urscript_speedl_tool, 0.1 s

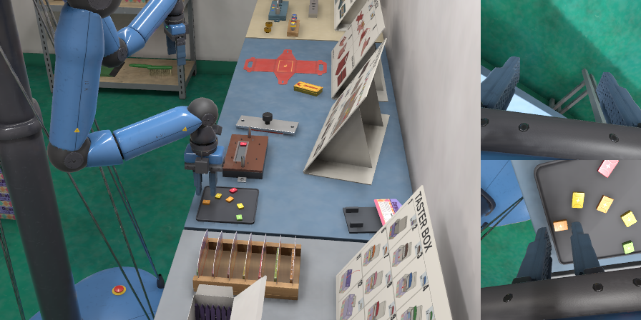R -98 916 1297, 0 100 0, 99 0 -13, 27. L -229 830 1972, 0 100 0, -40 0 92, 94. Base. Camera 965, -1 54 84, 100 1 0

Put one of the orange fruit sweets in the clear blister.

speedl(in_tool([0.004, -0.002, 0.014, 0.00, 0.00, 0.00]), a=5) # right
rq_move(182) # right
speedl(in_tool([0.000, 0.000, 0.000, 0.00, 0.00, 0.00]), a=5) # left
rq_move(0) # left
set_base([0.000, 0.000, 0.00])
